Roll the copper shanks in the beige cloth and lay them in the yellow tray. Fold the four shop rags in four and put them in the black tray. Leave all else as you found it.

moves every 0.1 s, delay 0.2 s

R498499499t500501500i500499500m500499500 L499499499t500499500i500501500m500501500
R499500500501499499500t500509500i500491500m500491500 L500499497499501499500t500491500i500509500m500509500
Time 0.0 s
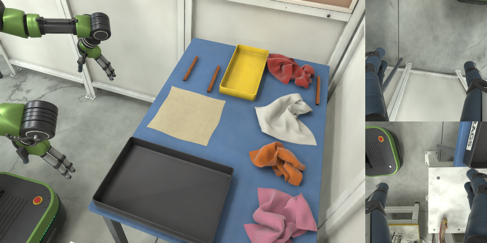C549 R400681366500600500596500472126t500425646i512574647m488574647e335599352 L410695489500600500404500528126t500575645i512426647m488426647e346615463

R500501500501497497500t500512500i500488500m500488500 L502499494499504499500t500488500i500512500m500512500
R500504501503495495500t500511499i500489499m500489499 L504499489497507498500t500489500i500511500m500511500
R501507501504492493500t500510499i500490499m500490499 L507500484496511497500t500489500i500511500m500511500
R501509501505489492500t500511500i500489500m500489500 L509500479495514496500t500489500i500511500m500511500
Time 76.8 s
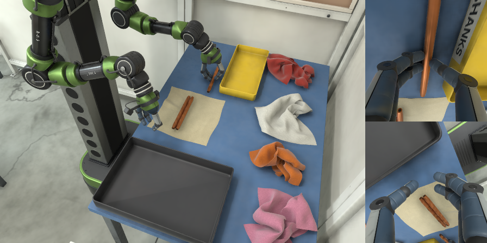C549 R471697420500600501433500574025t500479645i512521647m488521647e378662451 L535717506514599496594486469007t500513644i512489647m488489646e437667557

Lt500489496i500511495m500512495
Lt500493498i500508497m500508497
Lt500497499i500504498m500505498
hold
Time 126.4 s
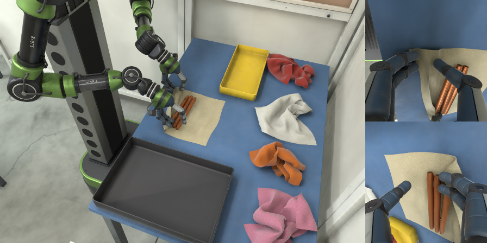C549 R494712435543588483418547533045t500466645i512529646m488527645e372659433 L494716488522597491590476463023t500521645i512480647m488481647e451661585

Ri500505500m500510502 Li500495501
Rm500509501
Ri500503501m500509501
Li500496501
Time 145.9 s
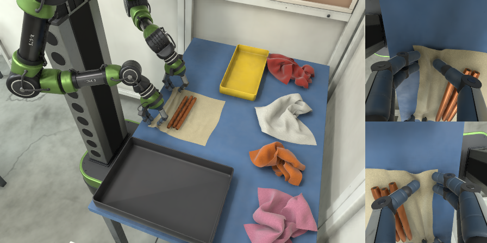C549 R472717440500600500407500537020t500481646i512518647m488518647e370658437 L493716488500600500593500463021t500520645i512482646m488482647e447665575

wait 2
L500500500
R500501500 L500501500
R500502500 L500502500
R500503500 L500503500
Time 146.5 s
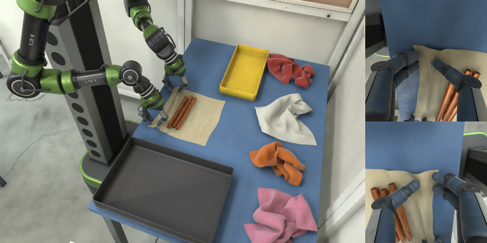C549 R473717440500600500407500537020t500481646i512518647m488518647e371658437 L493717488500600500593500463021t500520645i512482646m488482647e447665575

R500503500 L500503500
L500503500
Ri500501500 L500503500
R500502500m500501500
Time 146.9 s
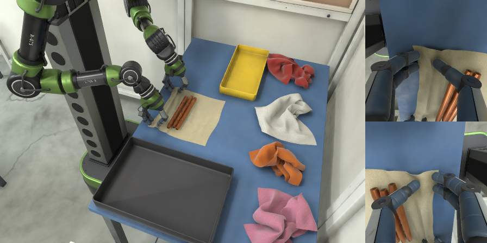C549 R473717440500600500407500537019t500481645i512518647m488518647e371658437 L493717488500600500593500463020t500520645i512482646m488482647e447665575

Rt500499500 Lt500500501i500499501
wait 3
Rt500503500i500497500m500497500 Lt500496500i500504500m500504500
R501502500t500504500i500496500m500496500 L501502500t500495500i500505500m500505500
R502502499t500504500 L502502500t500495500m500505500
R502502499t500504500i500496500m500496500 L502502500t500495500i500504500m500505500
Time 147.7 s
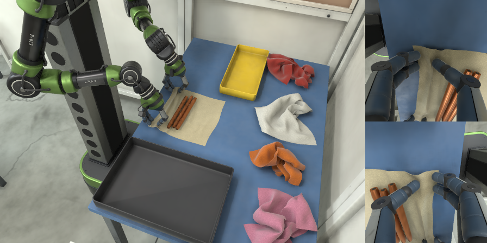C549 R473717440500600500407500537019t500481645i512517646m488518646e371658437 L493717488501600500593499463018t500518646i512483646m488483647e447665575

R502502499t500504500i500496500m500496500 L502502499t500495500i500504500m500505500
R502502499t500504501 L503502499t500495500i500504500m500505500
R503502499t500504501i500496501m500496501 L503502499t500496500i500504500m500505500
R503502498t500504501i500496501m500496501 L503502500t500496500i500504500m500505500
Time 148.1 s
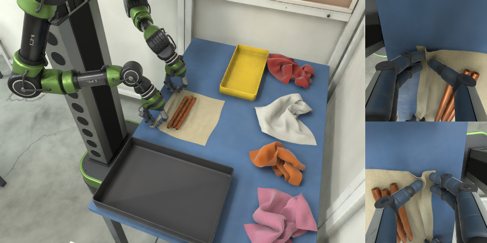C549 R473717440500600500407500537009t500487645i512512646m488512646e371659438 L494717487500600500593500463006t500511645i512488646m488489647e447665574

Rt500505500i500496500m500496500 L503503500t500496500i500504500m500505500
R501503499t500505500i500495500m500495500 Lt500496501i500504501m500505500
Rt500506500i500495500m500495500 Lt500496501i500504501m500505500
Rt500505500i500495500m500495500 L500503501t500495500i500505500m500506499
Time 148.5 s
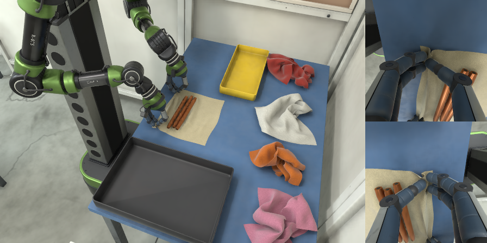C549 R475717439500600500407500537000t500492646i512508647m488508647e372659438 L495717487500600500593500463000t500506645i512493646m488494647e447665573

Rt500501499i500494499m500494499 L500503501t500495498i500505498m500506498
Rt500507496i500494497m500494497 Lt500486493i500512495m500513494
R499503500t500516492i500488494m500488494 L500503501t500478487i500518491m500519490
Rt500524487i500483491m500483491 Lt500476485i500520490m500521489
Rt500525486i500481490m500481490 L500502501
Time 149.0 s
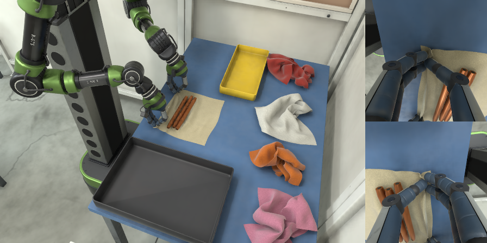C549 R475717439500600500407500537000t500493646i512505647m488505647e372659439 L495717487500600500593500463000t500505646i512494648m488494648e446666573

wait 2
Rt500522487i500482491
hold
R500501500 L501500500
R501499500 L502498500
R502497499 L503496500
R503494499 L503494499
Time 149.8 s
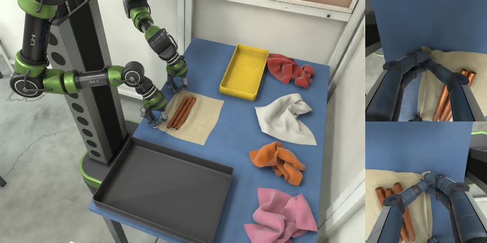C549 R475717439500600500407500537000t500496645i512505647m488505647e372659439 L495717487500600500593500463000t500504646i512495647m488495647e446666573

R503493499 L503492499
R503492499 L504491499
R504492498 L504491499
R504492498 L504492499
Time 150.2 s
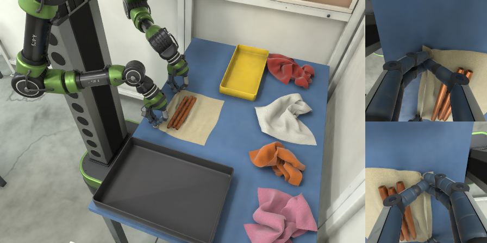C549 R476716439500600500407500537000t500496645i512505647m488505647e373660439 L496715486500600500593500463000t500504646i512495647m488495647e446666572

R504493498 L503493499
R503494499 L503493499
R501496500
hold
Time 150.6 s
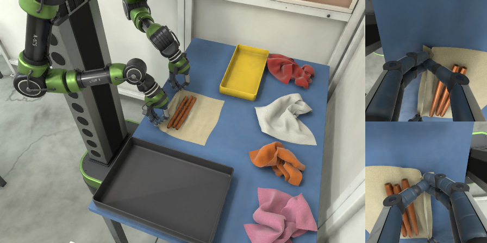C549 R477713438500600500407500537000t500496645i512505647m488505647e375661440 L497713486500600500593500463000t500504646i512495647m488495647e446666571

hold
R500499500
hold
hold
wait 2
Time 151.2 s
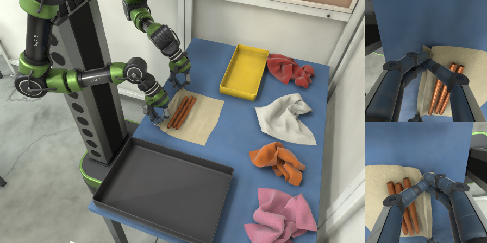C549 R477712438500600500407500537000t500496645i512505647m488505647e375661440 L498712486500600500593500463000t500504646i512495647m488495647e446666570

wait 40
R502498499501500501500 L502498499500500501500
R505497498501500502500 L505496498500500502500
R509495497502500504500 L510494496501500504500
R513493495502500505500 L513493495502500505500
R514493495502500506500 L515493494502500506500
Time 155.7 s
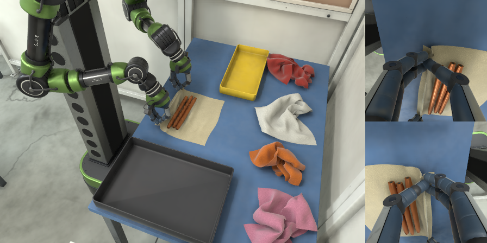C549 R478712438499600501407499537000t500496645i512505647m488505647e376661441 L499711485499600500593501463000t500504646i512495647m488495647e446667569

R515493494503500506500 L515494494502500506500
R515495494503500506500 L515495494502500506500
R514497495503500506500 L514497494503500506500
R514498495502500506500 L514498494503500506500
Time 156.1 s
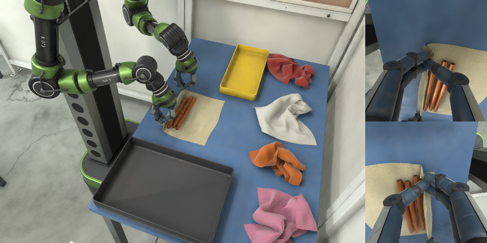C549 R483710436492600504407491537000t500496645i512505647m488505647e384665443 L503709483492600502593508463000t500504645i512495647m488495648e448668562

R513499495502500506500 L514500495503500506500
R513500495502500506500 L514501495502500506500
R513501495502500507500 L514501495502500506500
R512502495502500507500 L513502495502500506500
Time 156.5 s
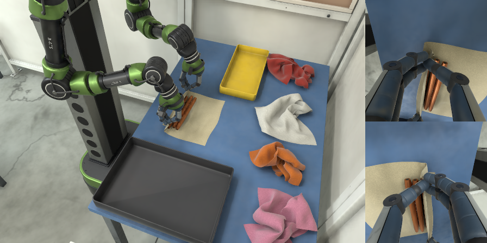C549 R487709434486599506408484537000t500496645i512505647m488505647e394668444 L508709481485599506592516463000t500504645i512495647m488495648e451670554

R512502495502500506500 L513502495503500506500
R512503496503500506500 L512503495503500506500
R511503495503500506500 L512504496503500506500
R512503495502500506500 L511504496502500506500
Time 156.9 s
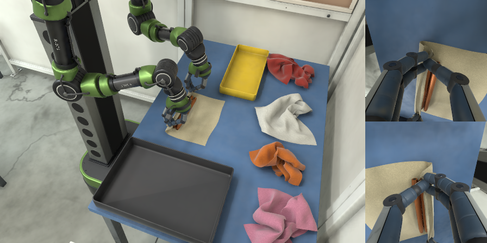C549 R491710433478597509410476536000t500496645i512505647m488505647e403670444 L512709480478597508590523464000t500504645i512495647m488495648e455671548

R511503496502500506500 L512504496502500506500
R511504496502500506500 L511504496502500506500
R511503496502500506500 L512504496502500506500
R510503496502500505500 L510504497502500505500
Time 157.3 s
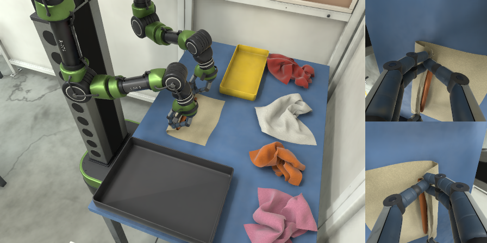C549 R495711431471595512412469535000t500496645i512505647m488504647e411670443 L516711478471595511588531465000t500504645i512495647m488495648e460671542

R508502497502500504500 L507503497502500504500
L504501499
hold
R500499500
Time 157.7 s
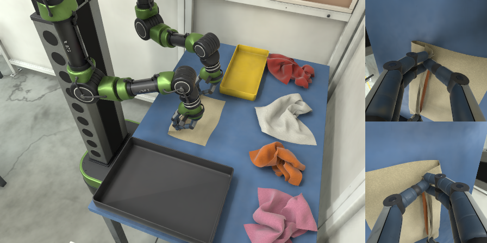C549 R498712430466593514414463534000t500496645i512505647m488504647e418671442 L519712477466593513586537465000t500504645i512495647m488495648e464670538

hold
hold
L500500500
hold
hold
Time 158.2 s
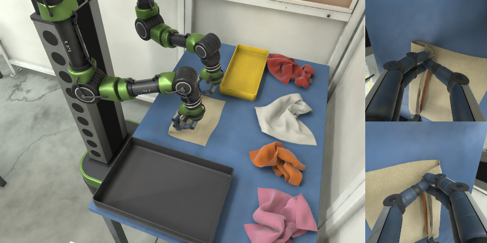C549 R499712430465593515414462534000t500496645i512505647m488504647e419671442 L519712477466593514586537466000t500504645i512495647m488495648e465670537

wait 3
Rt500521487i500483491m500483491 L500499500500500501500t500479487i500518491m500519490
R501500500t500510493i500492495m500492495 L501499500t500489493i500509495m500510494
R502499499t500494499i500506499m500506499 L502499500t500506498i500494498m500494498
R503499499t500486500i500512500m500512500 L503499499t500514500i500489499m500489499
R503499499t500483502i500515501m500515501 L504499499t500517501i500485500m500486500
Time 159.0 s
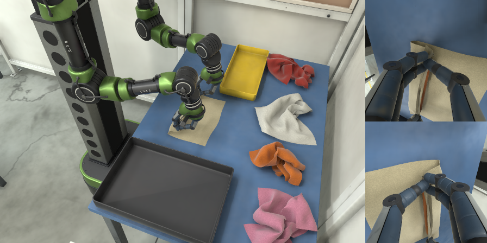C549 R499712430465593515414463534000t500496645i512505646m488505646e419671442 L520712477465593514586538465000t500504645i512495647m488495647e465670537

R503499499t500487501i500511501m500511501 L504499499i500489501m500489501
R503499499t500495500i500505500m500505500 L503499499t500505501i500495501m500494501
R503499499i500501500 L503499499m500498500
R503500499 Lt500499500
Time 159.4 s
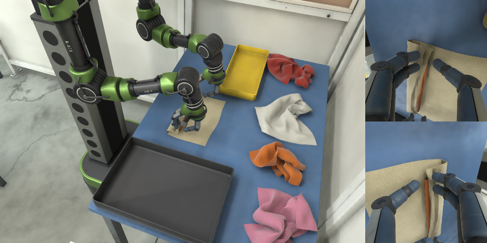C549 R500712429465593515414463534022t500480645i512519647m488518647e420671442 L521712476465593514586538466022t500520645i512481646m488482647e466670536

L502499499
R501499500
hold
R500499500
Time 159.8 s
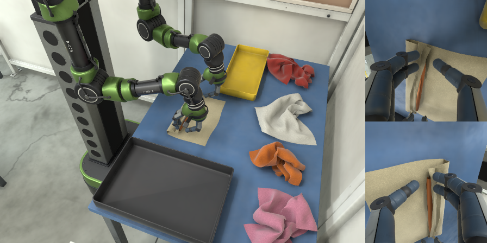C549 R501712429465593515414462534022t500480645i512519647m488519646e422670441 L522712476465593514586538466022t500520645i512481647m488481646e467670535

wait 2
R502496499 L502496500
R505492498 L505493499
R509489497499501499500 L509489497499500498500
R511488495498501497500 L512489496499500497500
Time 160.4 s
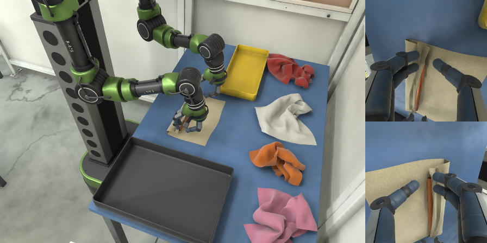C549 R501712429465593515414463534022t500480645i512519647m488519646e422670441 L522712476465593514586538466022t500520645i512481647m488481646e468670535

R513492494497502495500 L513491495498500494500
R513495493497502493500 L514495495497500492500
R513498493496502491500 L513498495496500491500
R512500493496502490500 L513500495496500490500
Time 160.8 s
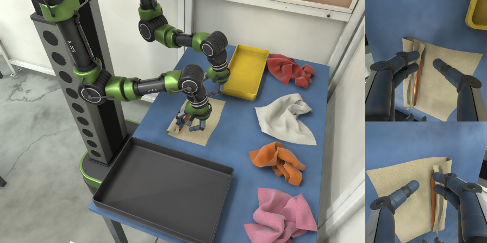C549 R505709427468594513413465536022t500480645i512519647m488519646e425670441 L526709474467594513587535465022t500520645i512481647m488481646e469669533

R513501493495502490500 L513501495496500490500
R513501493496502490500 L513501495497500490500
R513501493496502491500 L514501495497500490500
R513501493496502491500 L514501495496500490500
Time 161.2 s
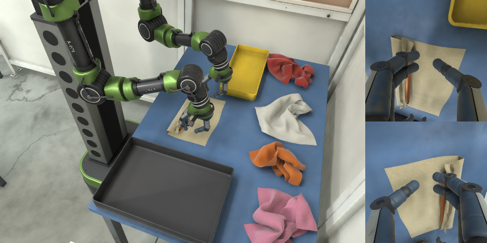C549 R510709424478597510411476539022t500480645i512519647m488519646e424670441 L531709472477597509590524464022t500520645i512481647m488481646e468669534

R513501493495502490500 L514501495496500490500
R512501493495502490500 L513501495496500490500
R510501494496502492500 L511501496497500491500
R508500496497502493500 L508501497497500493500
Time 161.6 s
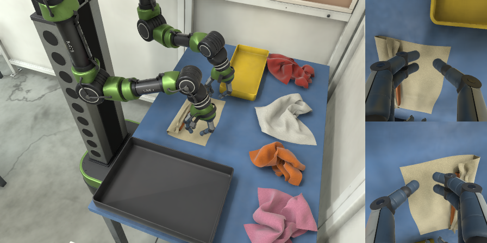C549 R515709422488599506410487542022t500480645i512519647m488519646e422670441 L536709470488599505592513463022t500520645i512481647m488481646e467670535

R505500497
R502500499 L502500500
hold
hold
